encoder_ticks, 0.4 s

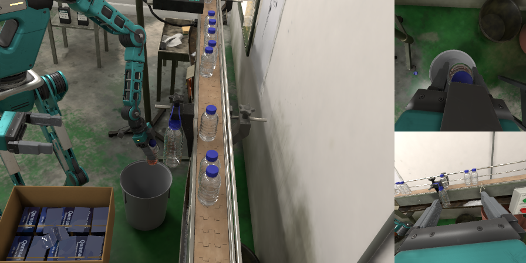R joints 78 57 -110 120 -63 -25 -45, 471 -64 906, 63 77 -9, 77 -63 0, 94. L joints 16 50 -80 75 -3 -39 117, 313 398 453, 39 26 -88, 56 -83 0, 52. Torso joints 119. Camera 1184 -328 1535, -51 57 -64, 69 72 10
2936,2693,791,3417,1327,1763,1540,94,2229,2617,1139,2899,2016,1599,3379,52,119

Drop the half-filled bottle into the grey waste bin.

2935,2693,791,3416,1325,1763,1541,94,2220,2443,1142,2580,1928,1743,3447,47,120
